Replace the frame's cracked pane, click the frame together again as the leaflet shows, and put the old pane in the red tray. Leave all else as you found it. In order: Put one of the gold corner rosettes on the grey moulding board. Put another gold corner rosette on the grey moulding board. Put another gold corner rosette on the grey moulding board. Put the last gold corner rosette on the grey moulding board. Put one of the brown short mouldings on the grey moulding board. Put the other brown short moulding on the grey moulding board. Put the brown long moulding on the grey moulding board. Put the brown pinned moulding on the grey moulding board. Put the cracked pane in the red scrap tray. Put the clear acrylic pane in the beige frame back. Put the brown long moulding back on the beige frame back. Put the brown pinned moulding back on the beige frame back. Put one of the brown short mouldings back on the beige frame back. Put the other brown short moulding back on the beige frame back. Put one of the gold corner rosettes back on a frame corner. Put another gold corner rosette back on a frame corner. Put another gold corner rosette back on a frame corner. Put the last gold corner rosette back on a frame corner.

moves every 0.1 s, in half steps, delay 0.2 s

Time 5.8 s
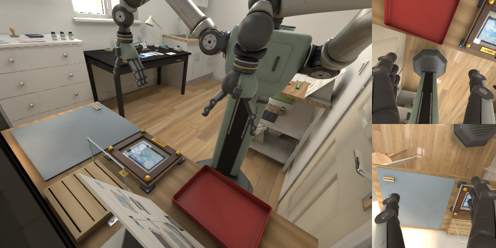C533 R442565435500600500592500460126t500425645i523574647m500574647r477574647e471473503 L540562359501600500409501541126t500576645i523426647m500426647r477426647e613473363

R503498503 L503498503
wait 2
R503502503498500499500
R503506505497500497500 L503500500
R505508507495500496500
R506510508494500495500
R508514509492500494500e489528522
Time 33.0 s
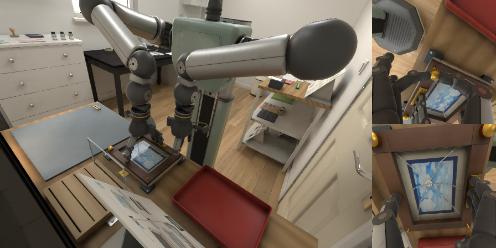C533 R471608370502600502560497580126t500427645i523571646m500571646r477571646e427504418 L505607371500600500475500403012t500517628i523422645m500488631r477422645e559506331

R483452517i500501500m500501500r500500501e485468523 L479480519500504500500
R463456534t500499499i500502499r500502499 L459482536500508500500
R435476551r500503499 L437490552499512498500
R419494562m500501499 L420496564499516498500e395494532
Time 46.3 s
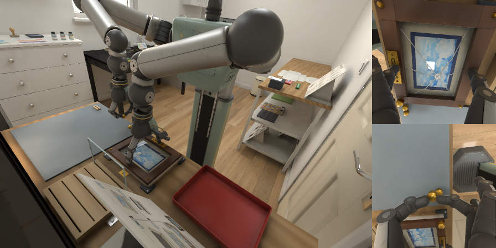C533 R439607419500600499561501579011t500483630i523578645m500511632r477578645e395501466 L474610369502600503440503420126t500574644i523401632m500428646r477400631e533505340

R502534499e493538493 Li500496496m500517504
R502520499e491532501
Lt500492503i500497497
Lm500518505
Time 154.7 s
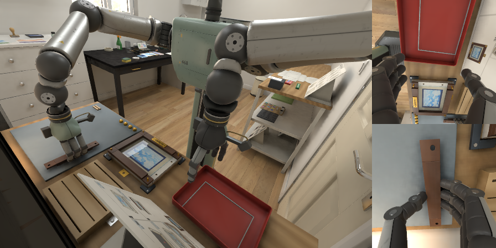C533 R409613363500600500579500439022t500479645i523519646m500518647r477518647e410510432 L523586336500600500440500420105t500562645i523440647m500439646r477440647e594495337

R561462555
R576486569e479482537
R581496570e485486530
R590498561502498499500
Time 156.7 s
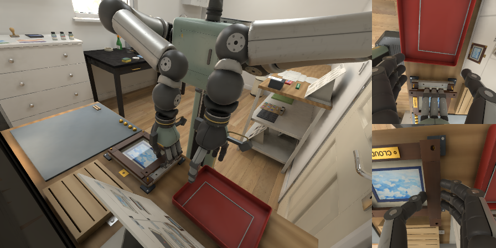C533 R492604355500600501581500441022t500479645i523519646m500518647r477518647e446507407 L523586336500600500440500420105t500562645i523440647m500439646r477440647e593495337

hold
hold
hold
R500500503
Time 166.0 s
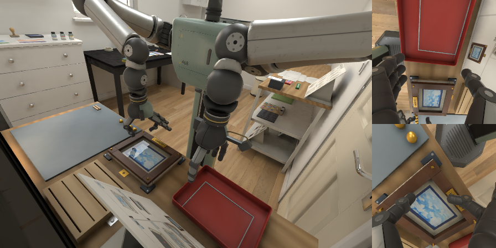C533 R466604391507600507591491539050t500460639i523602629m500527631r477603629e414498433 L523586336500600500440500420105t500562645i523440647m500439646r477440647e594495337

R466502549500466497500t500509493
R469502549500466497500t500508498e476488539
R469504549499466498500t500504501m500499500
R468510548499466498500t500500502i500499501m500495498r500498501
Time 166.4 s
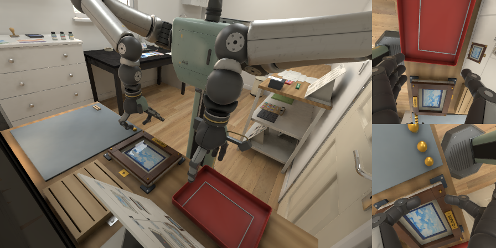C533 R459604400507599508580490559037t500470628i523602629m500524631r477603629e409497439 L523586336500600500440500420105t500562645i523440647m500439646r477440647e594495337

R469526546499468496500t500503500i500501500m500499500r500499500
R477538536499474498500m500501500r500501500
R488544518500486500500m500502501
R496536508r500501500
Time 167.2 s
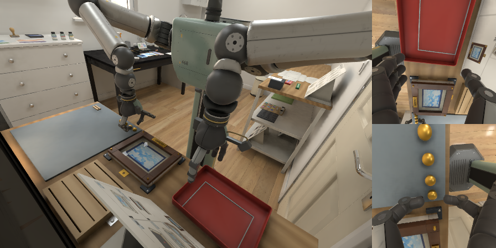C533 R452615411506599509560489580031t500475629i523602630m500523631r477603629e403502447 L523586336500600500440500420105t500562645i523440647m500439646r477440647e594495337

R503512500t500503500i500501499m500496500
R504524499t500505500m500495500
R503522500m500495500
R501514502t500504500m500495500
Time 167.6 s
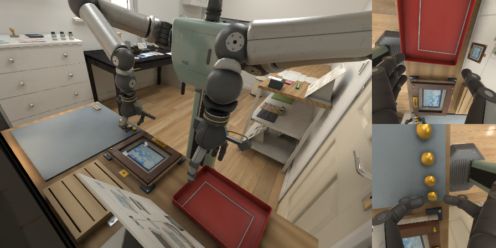C533 R452616411506599509560489580029t500476629i523601630m500522631r477602629e403502446 L523586336500600500440500420105t500562645i523440647m500439646r477440647e594495337

Rt500503500m500495500
Rm500495500
Rt500502501m500495500
Rt500503501m500495500
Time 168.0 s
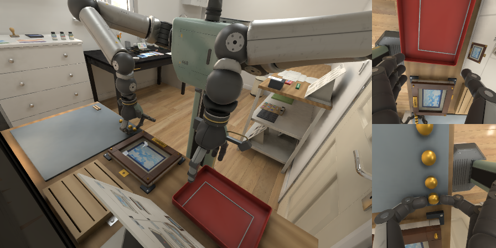C533 R452619411506599508560490579018t500480628i523601631m500516631r477602629e403505445 L523586336500600500440500420105t500562645i523440647m500439646r477440647e594495337

Rt500501500m500496498
Rt500506497i500499501m500488493r500497502
Rt500510494i500496504m500481487r500494505
Rt500512493i500493506m500480486r500493505
Rt500513494i500492506m500480488r500494505
Rt500513493i500494505r500494505
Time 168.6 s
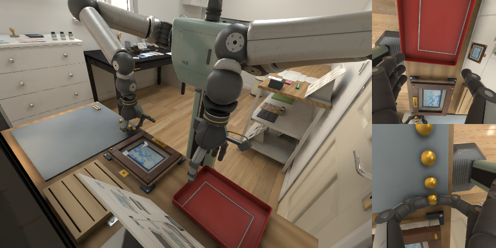C533 R452619411506599508560490579013t500482628i523599633m500512629r477599633e403505445 L523586336500600500440500420105t500562645i523440647m500439646r477440647e594495337

Ri500494504r500493504
Ri500494504r500493504
R501500504r500495504
R501492504i500495503r500493504e503490500
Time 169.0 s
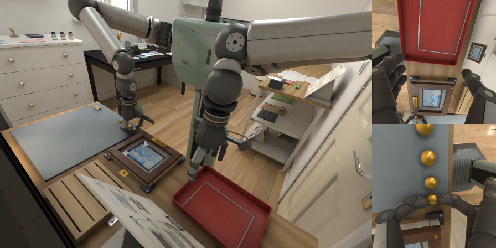C533 R452619411506599508560490579012t500482628i523590639m500512630r477589639e403505445 L523586336500600500440500420105t500562645i523440647m500439646r477440647e594495337

R501482504
R501456502i500497502r500496502
R502436496i500497501r500496502
R514438471
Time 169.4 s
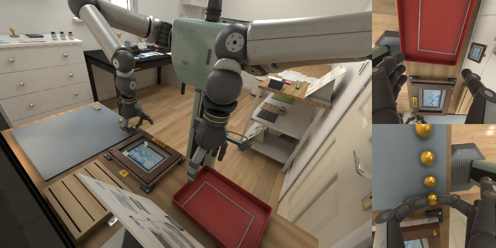C533 R452616411506599509560489579012t500482628i523586642m500512630r477583643e403503446 L523586336500600500440500420105t500562645i523440647m500439646r477440647e594495337

R525454445
R533474422500498500500i500497502r500497501e543484440
R537492410i500495502e551496427
R541498405e554506425
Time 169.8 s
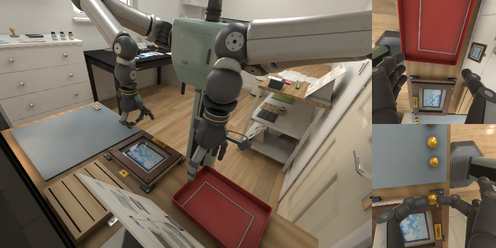C533 R456605403506599509560489580012t500482628i523583643m500512630r477581644e406496444 L523586336500600500440500420105t500562645i523440647m500439646r477440647e594495337

R540500408500498500500i500498501r500499500e558510430
R539498406i500499500e562514432
R539498406497498500500e565514437
R539500406e569516439
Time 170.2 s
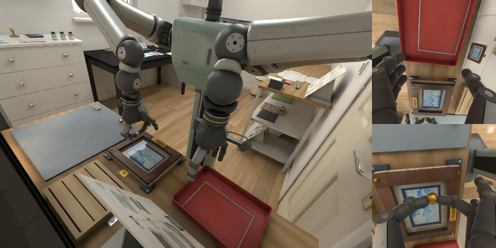C533 R465604379506599509558489581012t500482628i523579645m500512630r477578645e422497425 L523586336500600500440500420105t500562645i523440647m500439646r477440647e594495337

R538500409e574516442
R538498409498498501500
R537498410
R538500409
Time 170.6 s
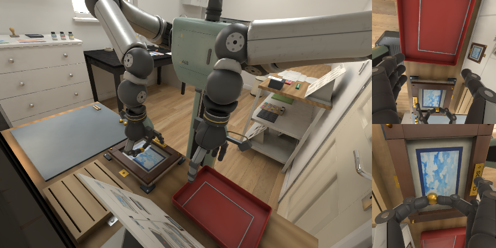C533 R474604358506599509557489581012t500482628i523577645m500512630r477578645e438500412 L523586336500600500440500420105t500562645i523440647m500439646r477440647e594495337

R536504416497498500500
R526518443
R512528472
R503520493
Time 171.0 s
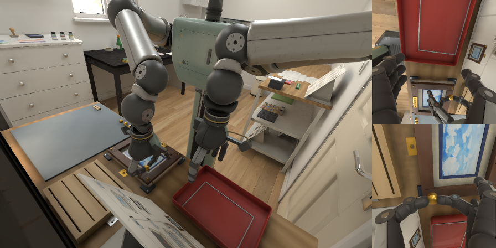C533 R481605342506599509556489582012t500482628i523577645m500512630r477578645e454505405 L523586336500600500440500420105t500562645i523440647m500439646r477440647e593494337

R498506501
hold
hold
R500500503
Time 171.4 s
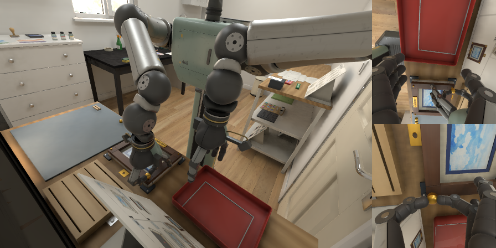C533 R481609340506599509556489582012t500482628i523577645m500512630r477578645e459509403 L523586336500600500440500420105t500562645i523440647m500439646r477440647e593494337

R500502503
R500506503
R498506504
R500504503
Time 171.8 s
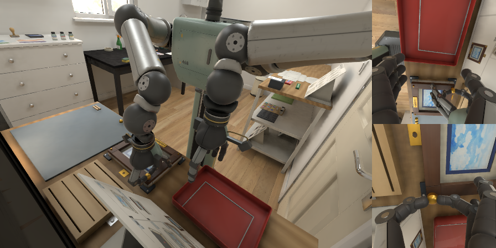C533 R482610339506599509556490582012t500482628i523577645m500512630r477578645e459509403 L523586336500600500440500420105t500562645i523440647m500439646r477440647e593494337

hold
R502500503
hold
R501502504
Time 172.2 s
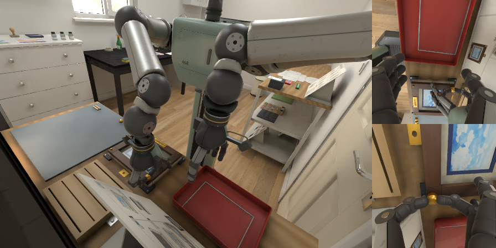C533 R482611339506599509556490582012t500482628i523577645m500512630r477578645e459510402 L523586336500600500440500420105t500562645i523440647m500439646r477440647e593494337

R499504506
R500506503
R500508503
R501508504
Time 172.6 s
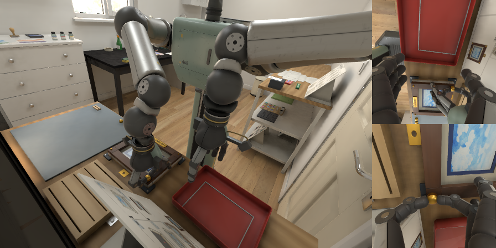C533 R481612339506599509556490582012t500482628i523577645m500512630r477578645e459511402 L523586336500600500440500420105t500562645i523440647m500439646r477440647e593494337

R501510504t500513492m500481489e502524496
Re502524496
hold
R501504504
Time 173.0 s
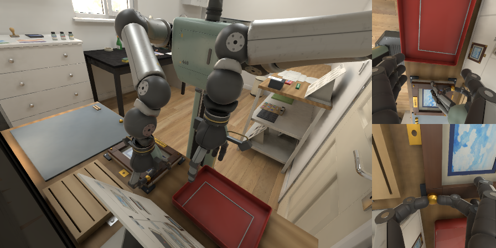C533 R481612339506600508557490582012t500482627i523577645m500512630r477578645e458513402 L523586336500600500440500420105t500562645i523440647m500439646r477440647e593494337

R501500504
R501498504
R501496504
R501494504
hold
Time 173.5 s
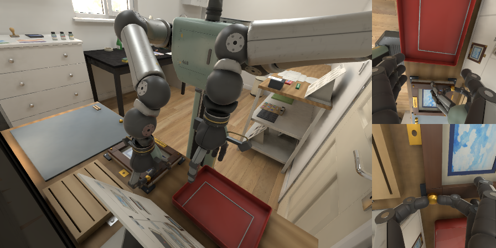C533 R481612339506599508556490582012t500482628i523577645m500512630r477578645e458513402 L523586336500600500440500420105t500562645i523440647m500439646r477440647e593495337

R501496504
hold
Rt500510494m500485491
Rt500504498m500494497
R501498504t500499500m500500501
Rm500501500
Rt500499500
Rt500499499m500501499
R500498503t500497499i500502499m500503499r500502499
R500496503t500493500i500509495m500509499r500509495
R498492504t500491501i500514493m500511500r500514493
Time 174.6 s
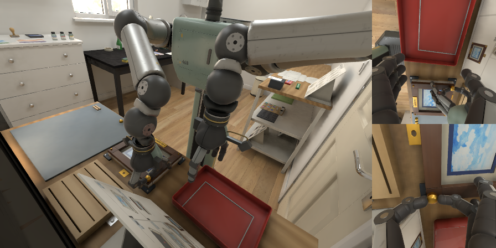C533 R482612339506599508556490582016t500480628i523577645m500514631r477578645e458513402 L523586336500600500440500420105t500562645i523440647m500439646r477440647e593494337

R498484504t500495501i500518489m500508500r500518489
R497478507t500499500i500515491r500514491
R490472524t500501500i500511492r500511492
R479468547i500507494r500507494
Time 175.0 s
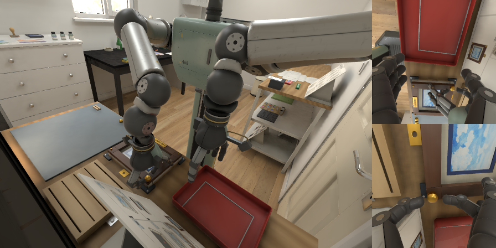C533 R482610339506599508556490582033t500473629i523592637m500524631r477593637e458511403 L523586336500600500440500420105t500562645i523440647m500439646r477440647e593494337

R465478571500502500500
R457492592r500502498
R455498598502502499500i500502499e408480550
R455498596e419482552
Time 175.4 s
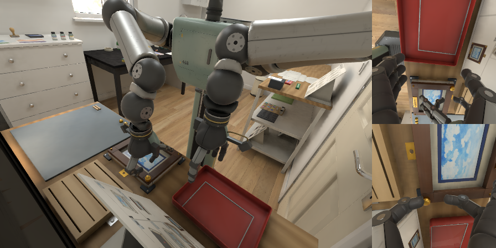C533 R476605351506600508557490582032t500474628i523601630m500524630r477601630e440504410 L523586336500600500440500420105t500562645i523440647m500439646r477440647e593494337

R455498596e423488554
R457498594502502499500e428490558
R457500594
R456500597
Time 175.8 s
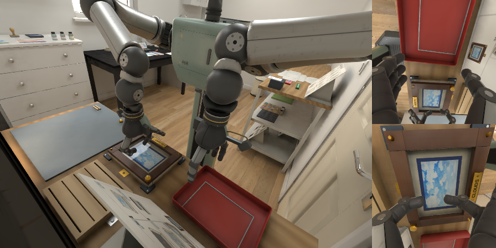C533 R467605369506600508557490581032t500474628i523603629m500524630r477602629e426501420 L523586336500600500440500420105t500562645i523440647m500439646r477440647e594495337

R455498596
R455498596500502500500
R453498597
R457502594503502500500e456496576
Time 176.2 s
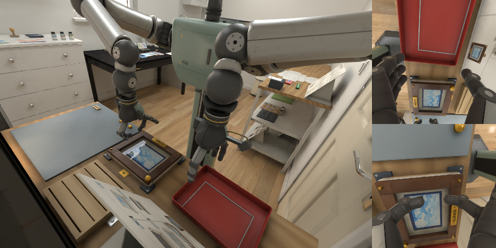C533 R457605392506599508558490581032t500474628i523603629m500524630r477602629e408500439 L523586336500600500440500420105t500562645i523440647m500439646r477440647e594495337

R459514588e461504569
R466530576e466518559
R479540549e478526531
R492542523e491528501
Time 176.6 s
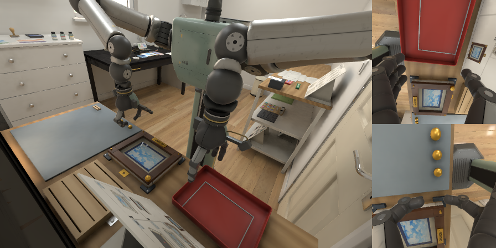C533 R448606409506599508559490580032t500474628i523603629m500524630r477602629e401500452 L523586336500600500440500420105t500562645i523440647m500439646r477440647e594495337

R498526504
hold
R501498502
hold
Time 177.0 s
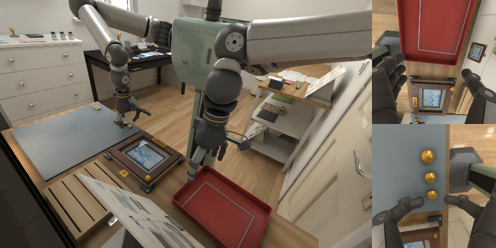C533 R445614415506599509559489580032t500474628i523603629m500524630r477602629e398505455 L523586336500600500440500420105t500562645i523440647m500439646r477440647e594495337

R501500502t500501500m500498500
R503512500t500505500m500495500
R504524502
R504524502m500495500
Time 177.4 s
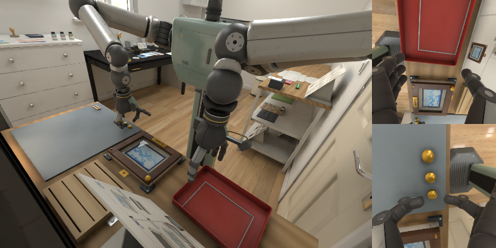C533 R445614415506599509559489580032t500474628i523603629m500524630r477602629e398505455 L523586336500600500440500420105t500562645i523440647m500439646r477440647e594495337

R501514502t500503500m500495500
Rm500495500
R501502504t500502501m500495500
Rt500503501m500495500
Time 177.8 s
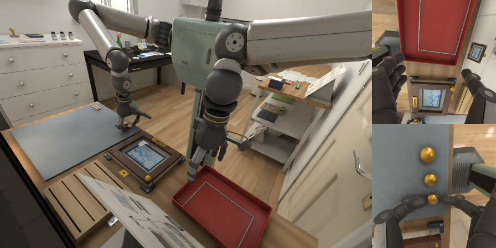C533 R446619415506599509559489580022t500479628i523603629m500518630r477602629e398508453 L523586336500600500440500420105t500562645i523440647m500439646r477440647e594495337

Rt500503501m500495500
Rt500501499m500497498
Rt500505497i500497502m500489494r500496504
Rt500510494i500494505m500482488r500494505
Rt500512493i500494505m500481487r500494505
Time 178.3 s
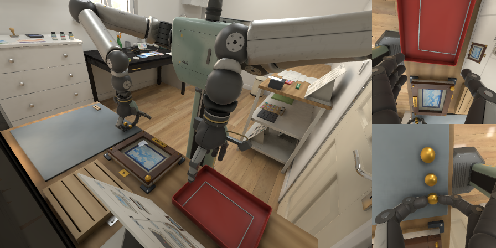C533 R446619415506599509559490580015t500481628i523602629m500513631r477602629e398508453 L523586336500600500440500420105t500562645i523440647m500439646r477440647e594495337

R501500502t500513494i500494505m500480488r500494505
Ri500494505r500494505
Ri500493505r500493505
Rt500513493i500493505r500493505
